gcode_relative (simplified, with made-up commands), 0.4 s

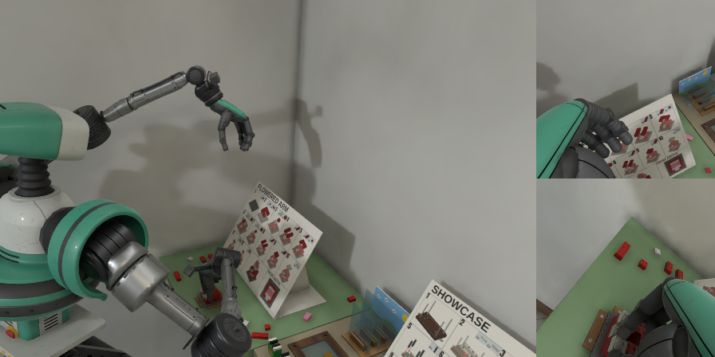R 413 -161 39, 1 4 -100, 50 87 4, 4, tips 15 32 124, 16 57 125, 7 45 63, -10 42 56, -22 41 51. L 509 -197 500, -27 -22 -94, -82 57 10, 45, tips 15 -17 124, 21 -77 125, 4 -77 125, -13 -77 122, -28 -80 109. Base. Camera -427 -862 878, 79 47 -38, 52 -85 3

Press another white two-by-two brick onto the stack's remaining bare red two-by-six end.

T1 G91 G1 X1.9 Y3.8 Z-0.9 A0.0 B0.0 C0.0 S0.0
T2 G91 G1 X0.0 Y0.0 Z0.0 A0.0 B0.0 C0.0 S45.1
